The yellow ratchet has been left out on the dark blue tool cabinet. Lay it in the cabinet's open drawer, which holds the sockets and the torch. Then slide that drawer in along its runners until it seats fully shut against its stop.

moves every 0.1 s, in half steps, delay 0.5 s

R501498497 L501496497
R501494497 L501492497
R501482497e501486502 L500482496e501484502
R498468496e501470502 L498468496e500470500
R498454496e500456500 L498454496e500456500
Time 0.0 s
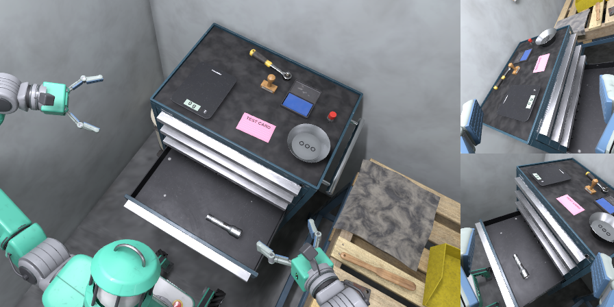C564 R546691289463550579592505539116e597728203 L429686371595531511499536407116e321725338

R498446496e499450503 L499444498e503450501
R501440497e498448505 L501440497e505446502
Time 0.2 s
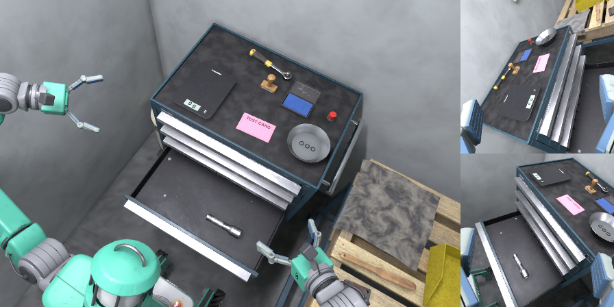C564 R546691289463550579592505539116e597728203 L429685371595531511499536407116e321725338

R501448497e498454505 L501446497e504450503
R501454497e501458502 L500452496e501456502
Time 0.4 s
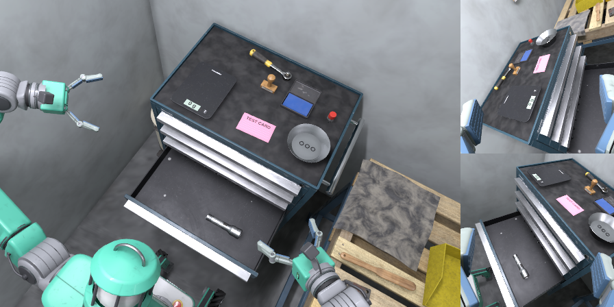C564 R546689290463550579592506539116e597728203 L429683371595531510499536407116e321724338

R498452496e501456502 L500452496e500454500
R498450496e501454502 L499450498e500454500
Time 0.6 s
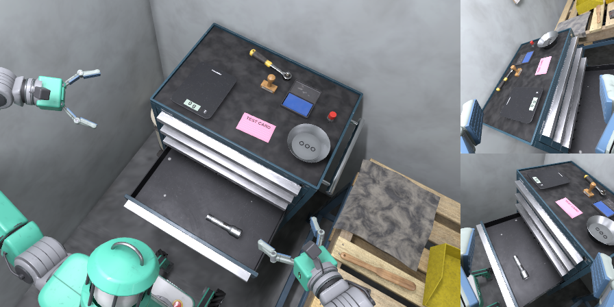C564 R546684289463550579592505539116e597723203 L429679371595531511499536407116e321720338

R498450496e500454500 L499450498e501452502
R501452497e500454500 L501452497e501452502
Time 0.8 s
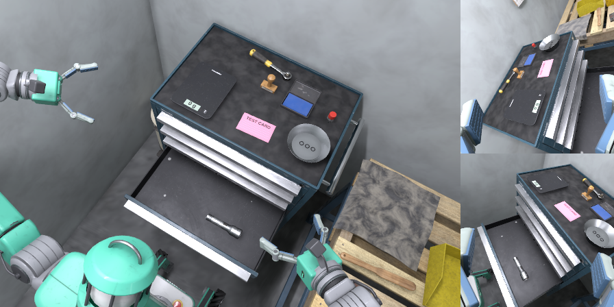C564 R546678289463550579592505539116e597717203 L429673371595531510498536407116e321714338

R501452497e500454500 L501452497e500452500
R501454497e500456500 L500454496e500456500
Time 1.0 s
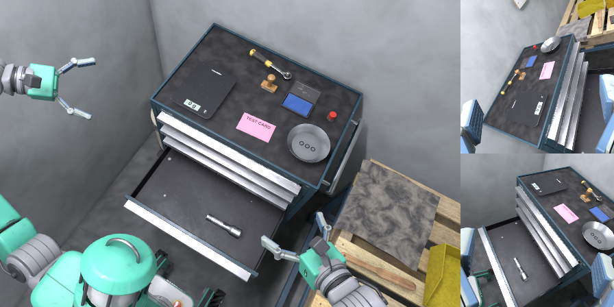C564 R546674290463550579592505539116e597713204 L429668370595531510498536407116e321710338

R499466498e503464496 L498464496e498464501
R498480496e503480496 L498480496e498478501
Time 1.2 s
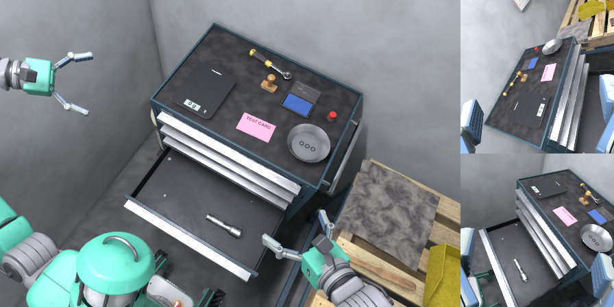C564 R546668289463550579592505539116e597708204 L429663371595531510499536407116e321705338

hold
R501498497 L501498497
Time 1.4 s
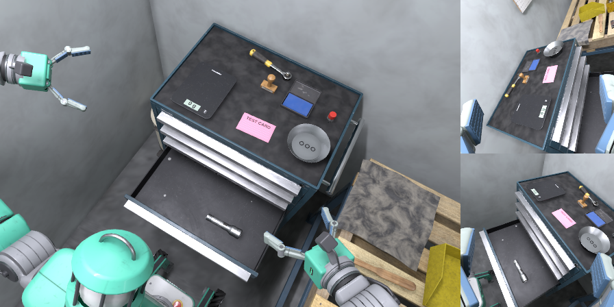C564 R546664289463550579592505539116e597703204 L429659371595531510499536407116e321700338

hold
R501496497
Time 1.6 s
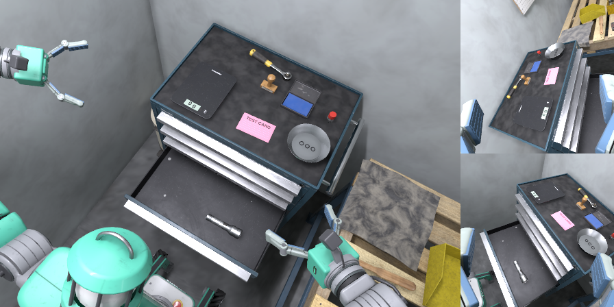C564 R546659290463550579592505539116e597699203 L429654371595531510499536407116e321695338

hold
B501501496
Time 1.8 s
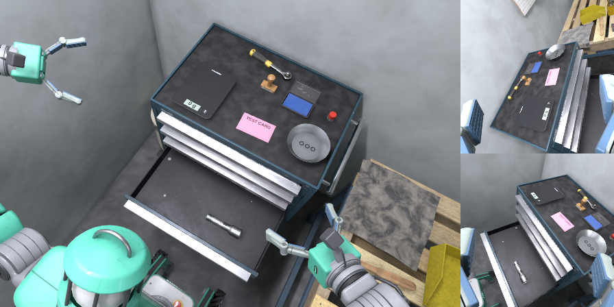C564 R545658289463550579592505539116e597696203 L429653371595531510499536407116e321693338

B505503487
B509506475
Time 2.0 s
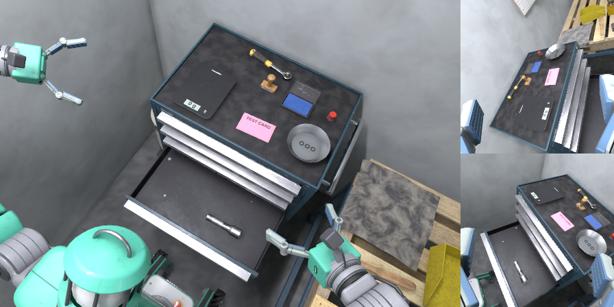C564 R546659290463550579592505539116e597696203 L429653371595531510499536407116e321693338

B513509463
B517512451
B522515441
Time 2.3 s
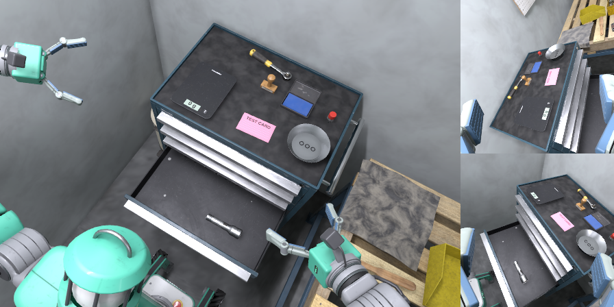C564 R546658290463550579592505539116e597696203 L429653371595531510499536407116e321693338

B525516433
B527517426
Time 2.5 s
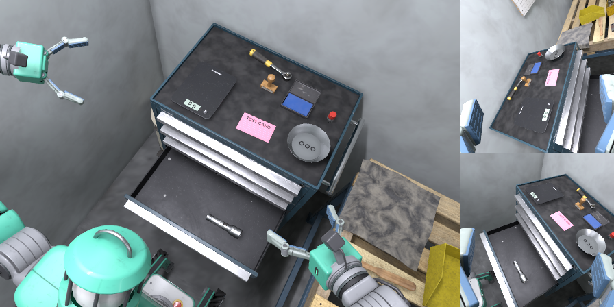C564 R546658288465550579592505538116e597696201 L431653371595531509497536407116e322693341

B528518421
B530519418
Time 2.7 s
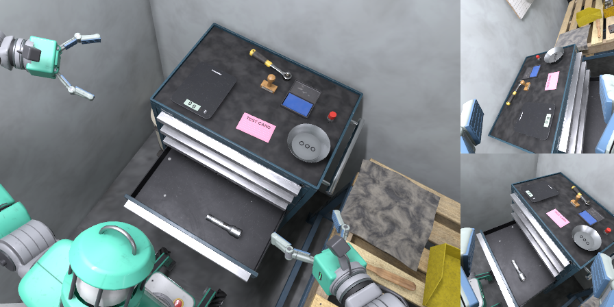C564 R549658286468550581594506533116e594696197 L438653375595531505493536407116e327693350

B531519417
B530518418
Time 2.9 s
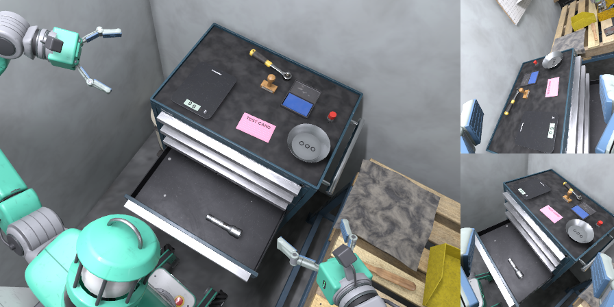C564 R552658283475550583597505526116e590696190 L448653380595531497485536408116e337693364

B529518421
B526517427
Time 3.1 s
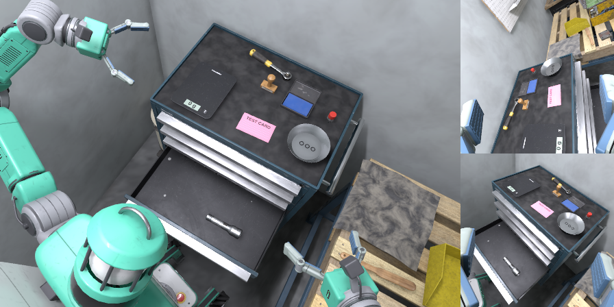C564 R556658278484550585599505515116e585696182 L463653386594531487476536410116e350693381

B524516433
B521513442
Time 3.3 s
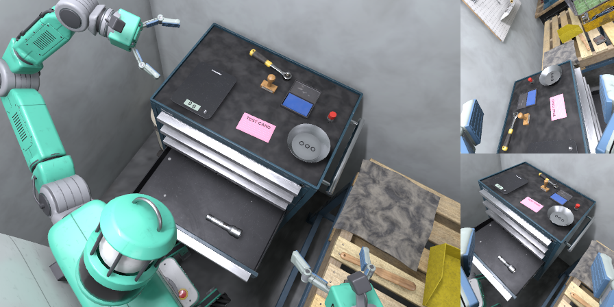C564 R560658272494550587600505504116e577696173 L480653390592531476465536413116e367693398

B517511452
B513509463
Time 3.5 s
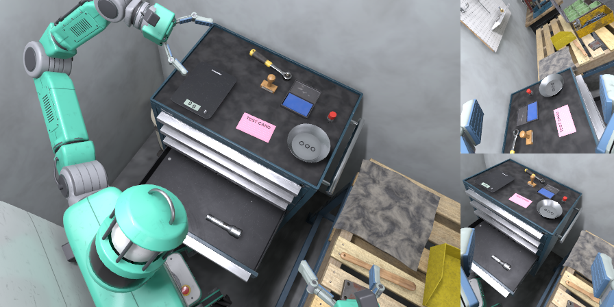C564 R563658266504550587600505492116e568696165 L498653392588531465455536418116e387693413

B508506475
B504503488
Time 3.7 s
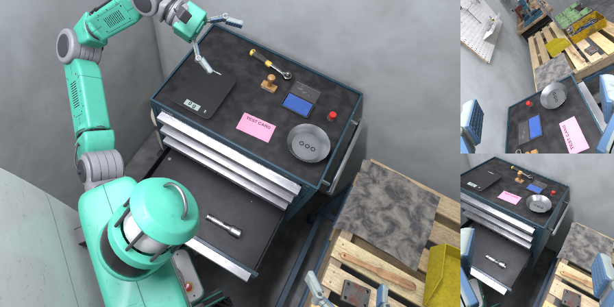C564 R566658260513550586598505482116e560696159 L514653392584531456447536423116e406693425

hold
hold
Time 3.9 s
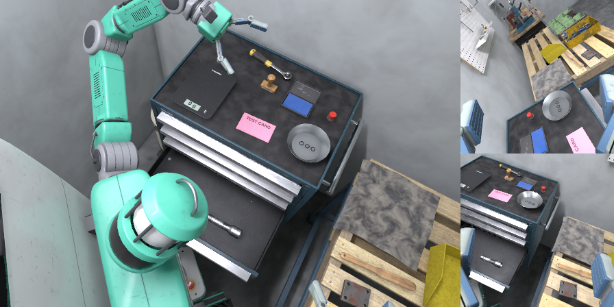C564 R567658254521550584596505473116e552696154 L527653391580531449440536428116e422693433

hold
hold
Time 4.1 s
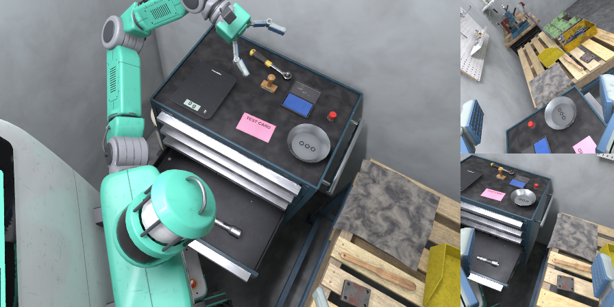C564 R568658251525550583594505468116e547696152 L535653389577531444436536432116e433693437

hold
hold
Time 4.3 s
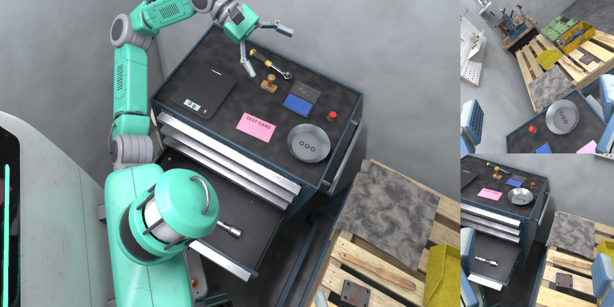C564 R568658249527550582594505466116e545696151 L538653389576531443435536433116e437693439

hold
hold
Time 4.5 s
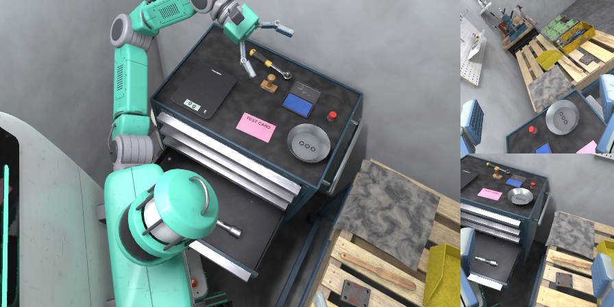C564 R567658249527550582594505466116e545696151 L538653388576531443435536433116e437693439

L503516514500500504460
L511538534503498510460
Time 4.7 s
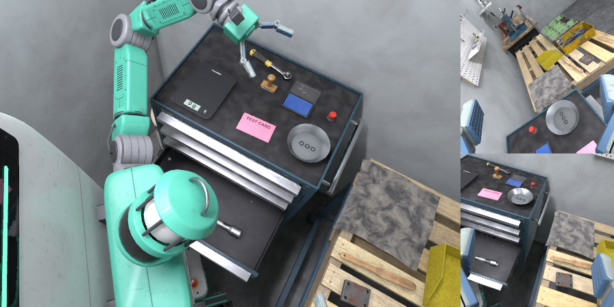C564 R568658249527550582594505466116e545696151 L538653388576531443435536433116e437693439

L518560556504498517460
L521574570506496519500
L523582577505496521460
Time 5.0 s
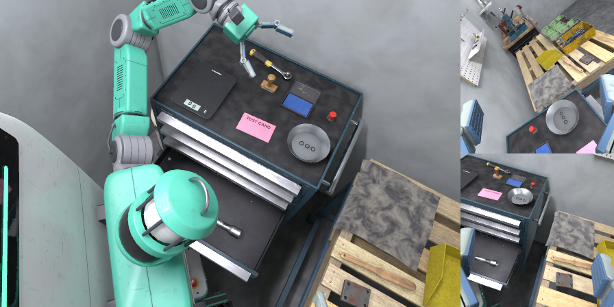C564 R567658249527550582594505466116e546696151 L538653389576531443435536433116e437693439

L525584576507496522465
L525582576507496522500
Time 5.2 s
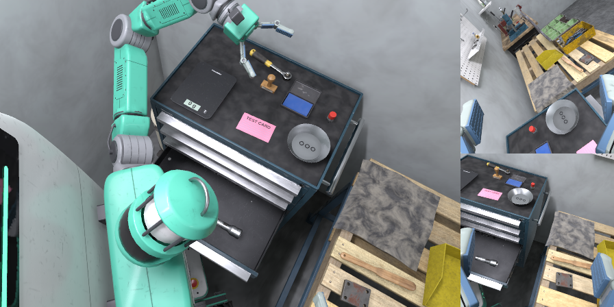C564 R567658249527550582594505466116e546696151 L538654389576532443435536433116e437693439

L525582576507496522500
L524582577506496524500
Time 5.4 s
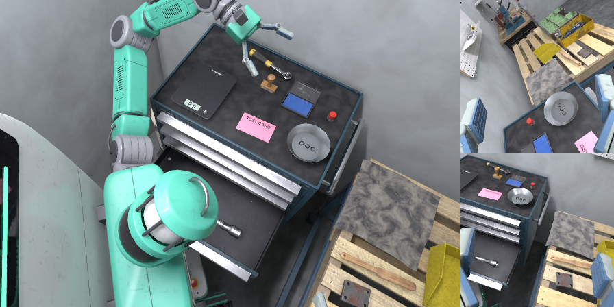C564 R567658249527550582594505466116e546696151 L540660395574537444433533433102e437695439

L524584577506496524500
L525584576507494522500
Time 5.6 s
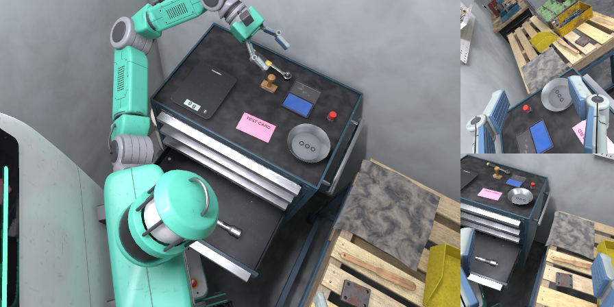C564 R568658249527550582594505466116e545696151 L543669403572543446432529433062e437697440

L523582575507494522500
L523582575507496522500e541498498
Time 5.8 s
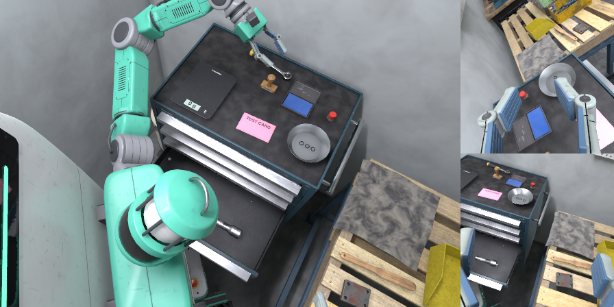C564 R567658249527550582594505466116e545696151 L546678411569549447431525433042e438698440

L523582575507496522500
L525582576507496522500
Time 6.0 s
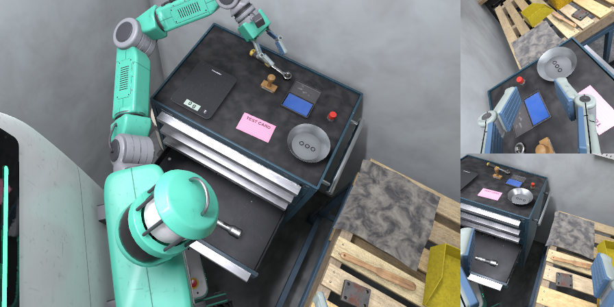C564 R567658249527550582594505466116e545696151 L548687419566556449429521432042e439698440

L525580576507496522500
L525578571507496522500
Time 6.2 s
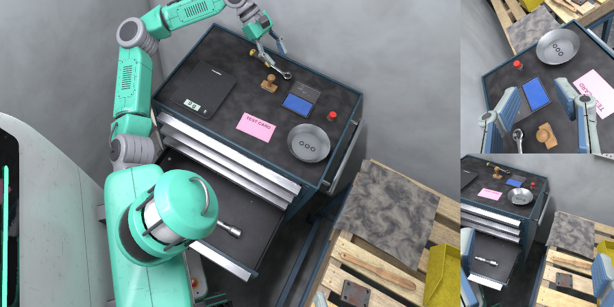C564 R568658249527550582594505466116e545696151 L551696427562562451429517432042e442698440

L522574568508496520500
L518558554507496515500
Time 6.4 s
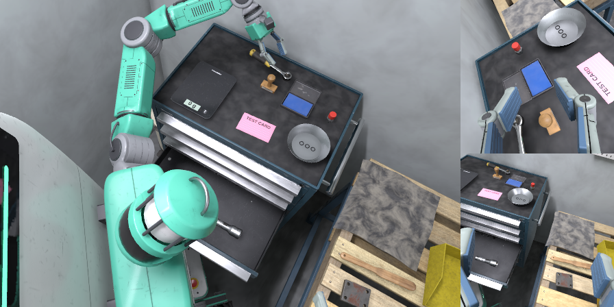C564 R567658249527550582594505466116e545696151 L553704435557567453429512431042e445697440

L511542538505496510500
L506518517
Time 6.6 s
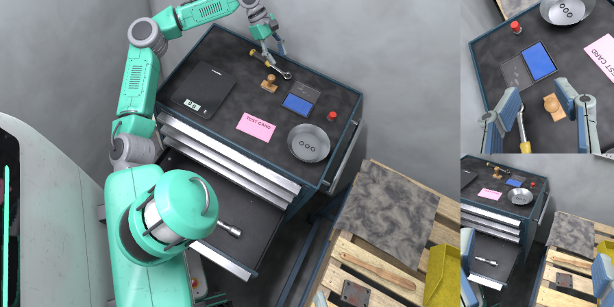C564 R568658250527550582594505466116e546696151 L556713443552572455429508430042e451697440

hold
L499494497
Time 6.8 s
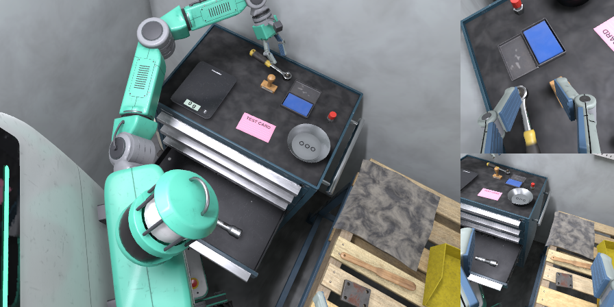C564 R567658250527550582594505466116e545696151 L559722451547577457429504430042e458696439

L497494497502500501500
hold
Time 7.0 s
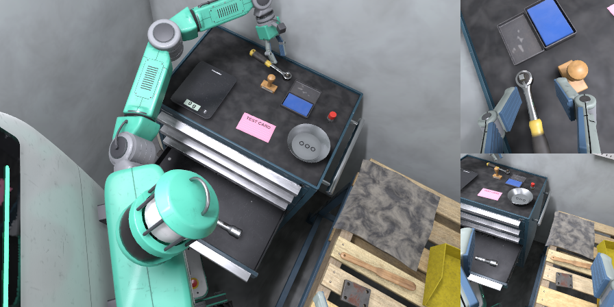C564 R568658250527550582594505466116e545696151 L561729458542581459429501429042e465696437

hold
hold
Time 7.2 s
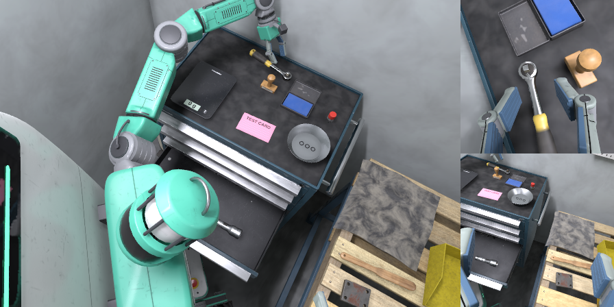C564 R568658250527550582594505466116e545696151 L562732460541582459430500428042e468696437

hold
hold
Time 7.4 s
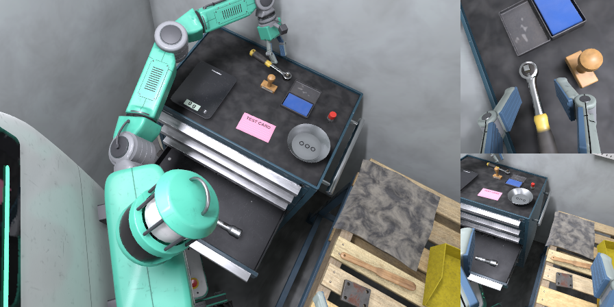C564 R567658249527550582594505466116e545696151 L562732460541582460430500428042e468696437

L496492494
hold
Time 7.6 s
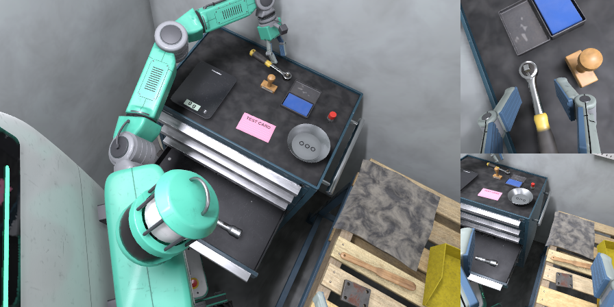C564 R567658249527550582594505466116e545696151 L562732460541582460430500428042e468696437

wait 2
L501500498500498500500
L509516505500494500500
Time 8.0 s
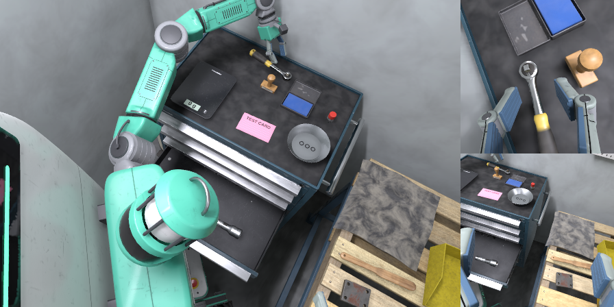C564 R567658249527550582594505466116e545696151 L562732460541582460430500428042e468696437

L515536512500490500500
L513554511
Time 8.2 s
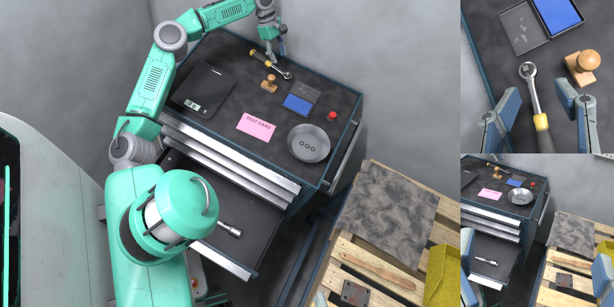C564 R567658249527550582594505466116e545696151 L562731460541582460430500428042e467696437

L504562506500496500500e509530505
L498556499e502530507
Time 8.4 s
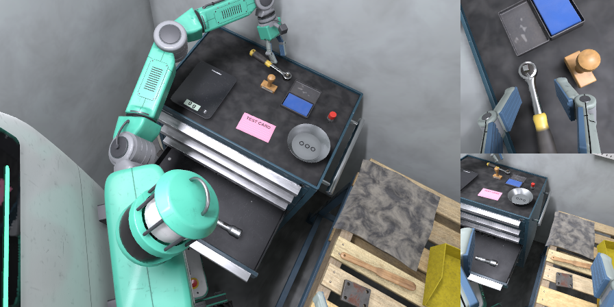C564 R567658249527550582594505466116e545696151 L562732460541582460430500428042e467696437

L496544499
L499530497
